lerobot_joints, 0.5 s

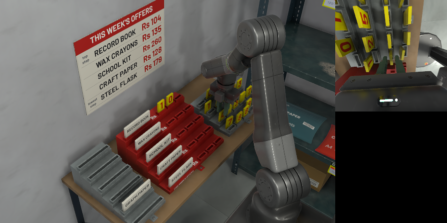R joints 28 38 92 0 50 -117, 444 -282 90, 0 0 -100, -100 2 0, 22. Torso joints 433. Base. Camera -133 760 1129, 48 -58 -67, -77 -64 0
{"j1.pos": 28.3, "j2.pos": 37.9, "j3.pos": 91.8, "j4.pos": -0.4, "j5.pos": 50.2, "j6.pos": -117.1, "grip.pos": 20, "t1.pos": 432.5, "forward.pos": 0.0, "left.pos": 0.0, "turn_left.pos": 0.0}

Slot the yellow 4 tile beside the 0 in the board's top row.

{"j1.pos": 28.3, "j2.pos": 39.1, "j3.pos": 92.0, "j4.pos": -0.3, "j5.pos": 48.9, "j6.pos": -117.1, "grip.pos": 0, "t1.pos": 432.6, "forward.pos": 0.0, "left.pos": 0.1, "turn_left.pos": 0.0}
